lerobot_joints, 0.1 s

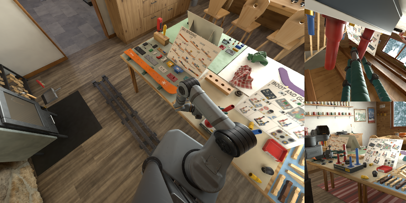R joints 10 -71 89 102 -87 106 -85, 474 -47 145, 43 -90 6, 48 16 -86, 36. Torso joints 813. Base. Camera -10 205 826, 35 25 -90, 58 -81 0
{"j1.pos": 9.6, "j2.pos": -71.3, "j3.pos": 88.9, "j4.pos": 101.6, "j5.pos": -87.1, "j6.pos": 105.9, "j7.pos": -85.1, "grip.pos": 28, "t1.pos": 813.1, "forward.pos": 0.0, "left.pos": 0.0, "turn_left.pos": 0.0}

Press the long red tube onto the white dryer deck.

{"j1.pos": 9.4, "j2.pos": -71.1, "j3.pos": 89.4, "j4.pos": 101.1, "j5.pos": -87.1, "j6.pos": 105.9, "j7.pos": -85.1, "grip.pos": 16, "t1.pos": 813.1, "forward.pos": 0.0, "left.pos": 0.1, "turn_left.pos": 0.0}
